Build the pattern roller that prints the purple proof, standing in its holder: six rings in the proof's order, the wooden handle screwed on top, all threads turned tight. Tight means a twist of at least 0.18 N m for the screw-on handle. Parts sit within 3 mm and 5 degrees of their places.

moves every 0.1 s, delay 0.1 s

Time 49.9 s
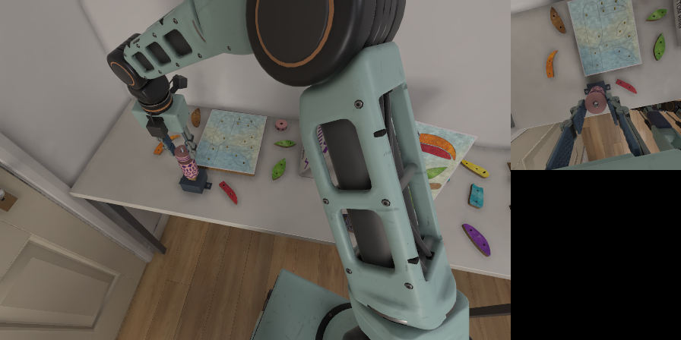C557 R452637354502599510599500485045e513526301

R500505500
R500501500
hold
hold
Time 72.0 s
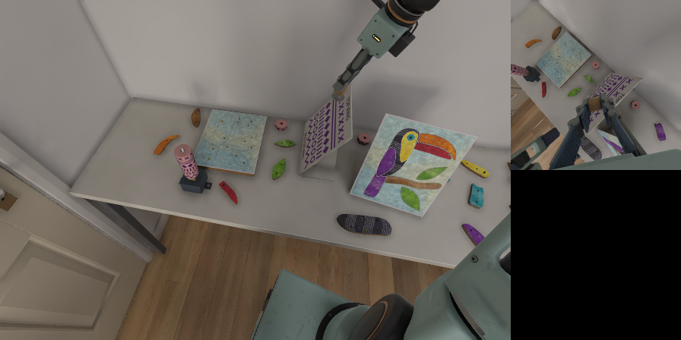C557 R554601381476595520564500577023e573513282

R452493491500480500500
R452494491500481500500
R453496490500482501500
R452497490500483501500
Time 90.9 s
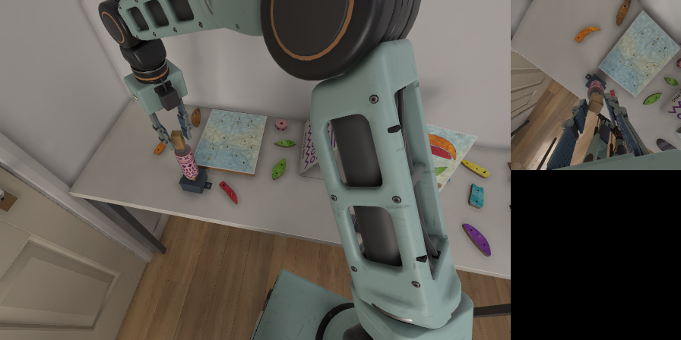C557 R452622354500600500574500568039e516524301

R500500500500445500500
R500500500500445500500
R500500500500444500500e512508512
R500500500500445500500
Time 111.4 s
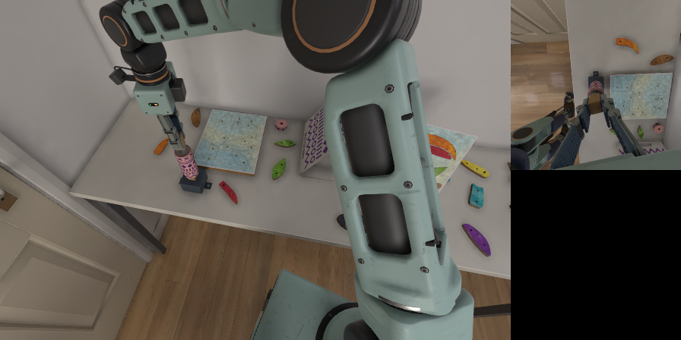C557 R452623354501600500497500600023e520527306

R500500500500506500500
R500500500500516500500
R500500500500527500500
R500500500500536500500
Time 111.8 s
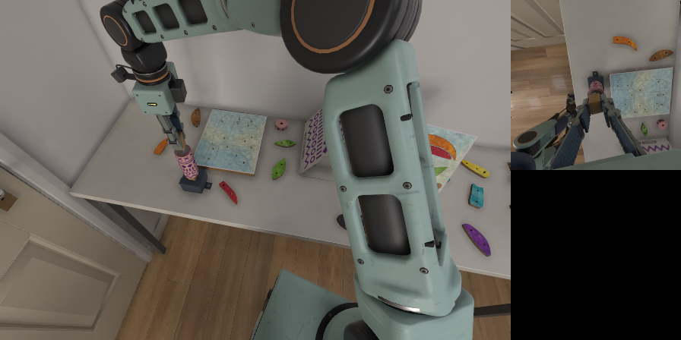C557 R452623354500600499503501600023e520527305

R500500500500539500500
R500500500500541500500
R500500500500541500500
R500500500500540499500
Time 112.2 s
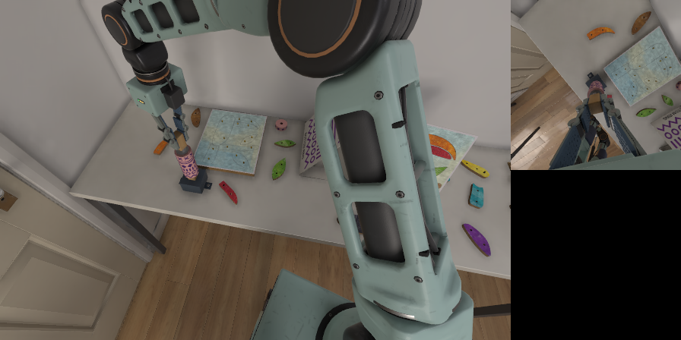C557 R452623355500600499561501580023e517525302

R500500500500538499500
R500500500500535500500
R501500500500533500500e497498496
R500500500500532500500
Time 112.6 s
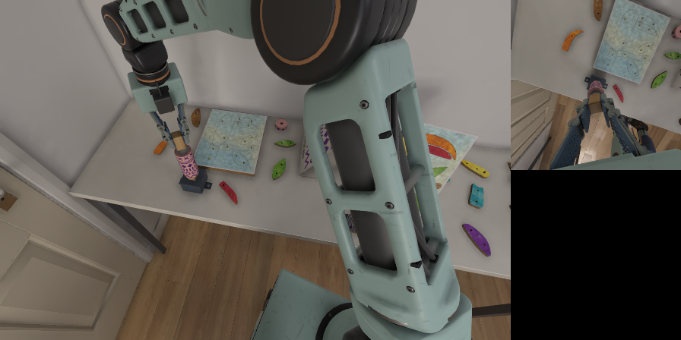C557 R452623355500600499594501534023e514524299

R500500500500531500500
R500500500500531500500
R500500500500529500500
R501500500500525500500
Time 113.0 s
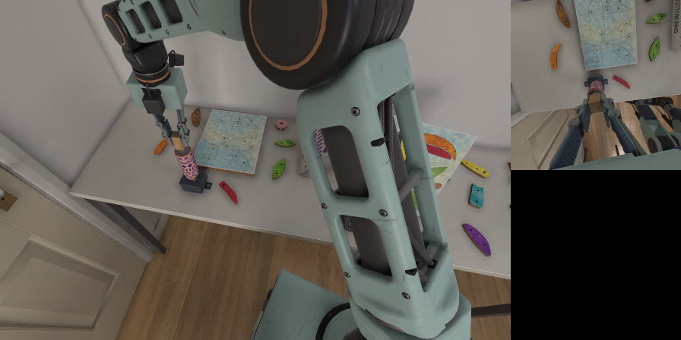C557 R452623355499600500599501487023e512523298

R501500500500518500500
hold
hold
hold
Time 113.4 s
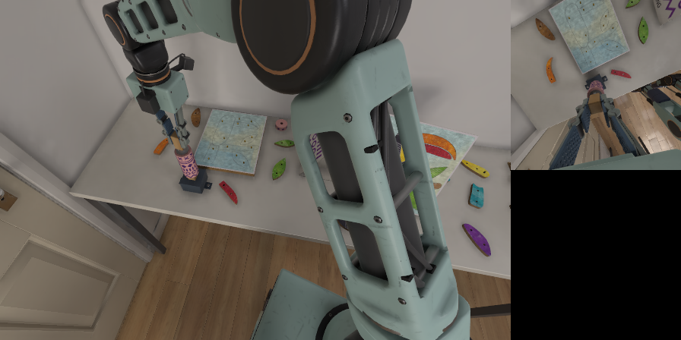C557 R452623354499600500593501462023e511522296

R500500500500508499500
R500500500500514499500
R501500500500510500500
R501500500500504500500
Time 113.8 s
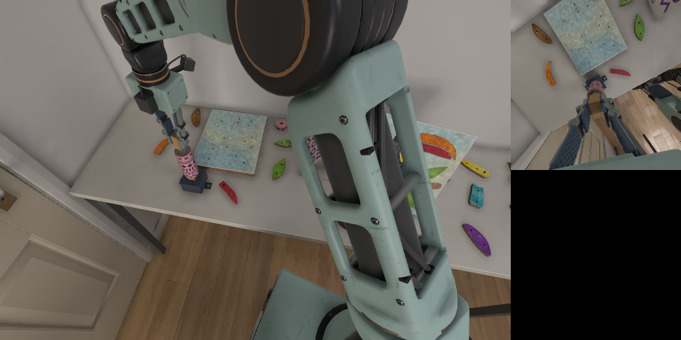C557 R452623354500600500590500456023e510522296

hold
hold
R501500500500502500519
hold
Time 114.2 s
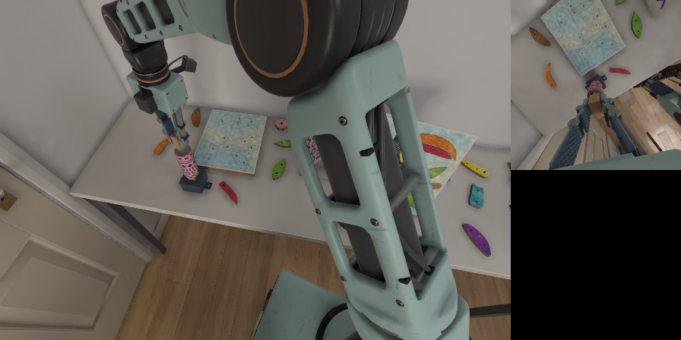C557 R452623354500600500587500451023e510522296

R500500500500501500500
hold
hold
hold
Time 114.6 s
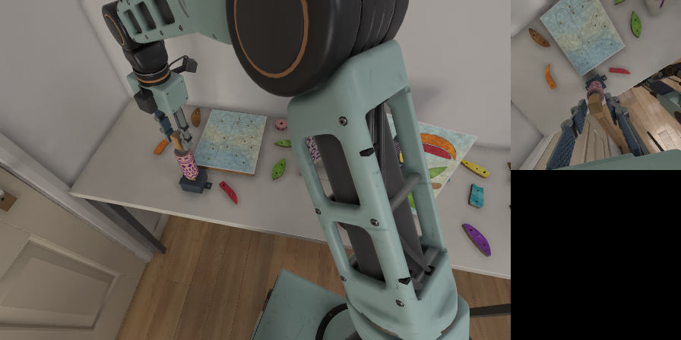C557 R452623354499600500587500450042e510522295

R500496500500500500528
R500488500
R500475499
R501461498
R504454495
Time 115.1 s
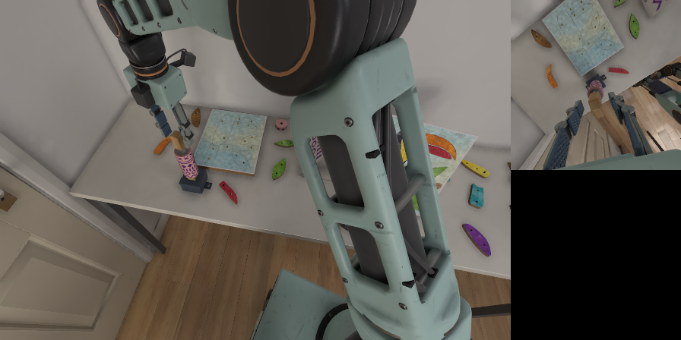C557 R452620354500600500587500450058e511521294

R508454490
R509463488
R509476488
R507490491
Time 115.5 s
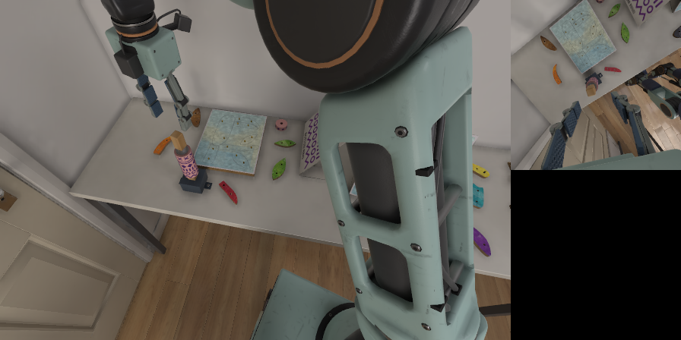C557 R454600351499600500587501450070e515514287

R503496496
hold
hold
hold
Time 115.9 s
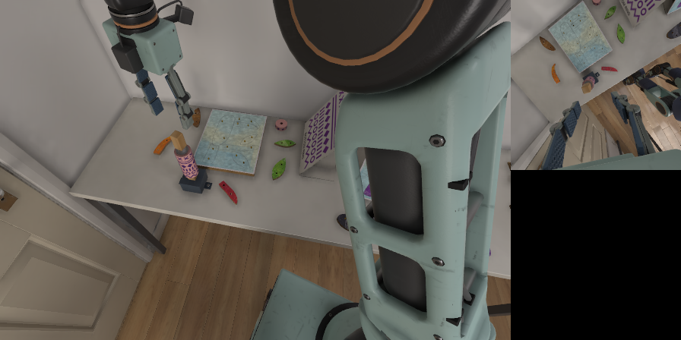C557 R457595348499600500587501450070e517512285

hold
hold
hold
hold
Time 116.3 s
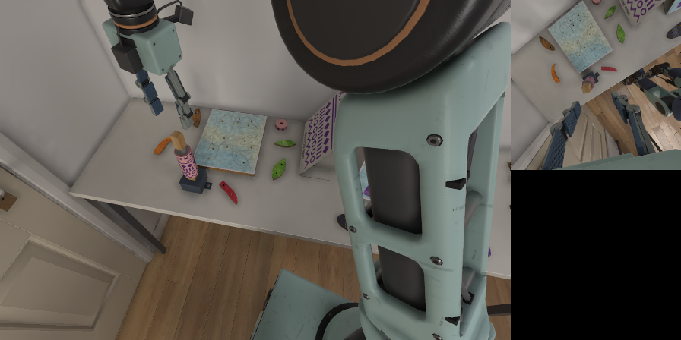C557 R457596348499600500587500450070e517512285

hold
hold
hold
hold
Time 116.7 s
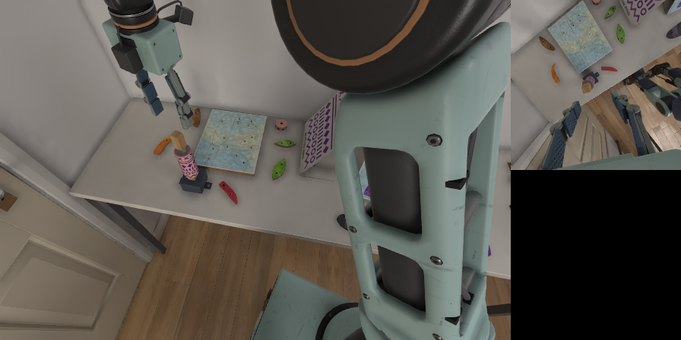C557 R457596348499600500587500450070e517513285

done
